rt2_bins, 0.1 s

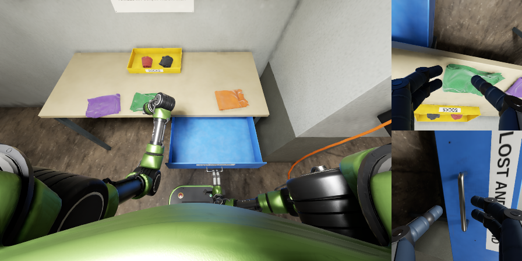R 257 -124 696, 95 3 -32, 32 1 95, 43, tips 0 -31 146, 12 30 147, -12 30 147. L 579 244 932, 41 15 -90, -19 98 8, 43, tips 0 31 145, 12 -30 146, -12 -29 147. Base. Head 0 63. Camera 96 -1 1644, 45 0 -89, 0 -100 0

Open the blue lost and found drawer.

0 126 126 132 128 133 125 166 128 128 128 128 128 128 128 128 128 128 128 128 128 128 128 167 128 128 128 128 128 128 128 128 128 128 128 128 128 128
